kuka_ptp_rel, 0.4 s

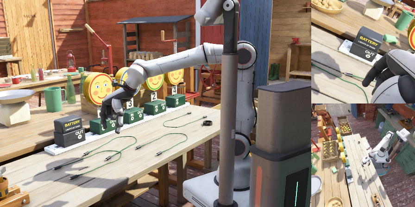R joints -48 -8 113 -28 47 34, 426 397 157, -8 19 -98, 97 26 -3, 47, tips 22 18 176, 22 111 175, 9 62 105, -14 57 94, -30 56 85. Torso joints 353. Base. Camera -825 866 609, 84 -47 -26, -50 -87 -3

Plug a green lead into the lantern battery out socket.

PTP_REL {A1 8.89, A2 12.82, A3 -5.58, A4 36.47, A5 -12.36, A6 -34.19}
GRIP(30.0)
SET_thumb({thumb_x 0.1, thumb_y 7.8, thumb_z -14.7})
SET_index({index_x 2.5, index_y -7.8, index_z -11.6})
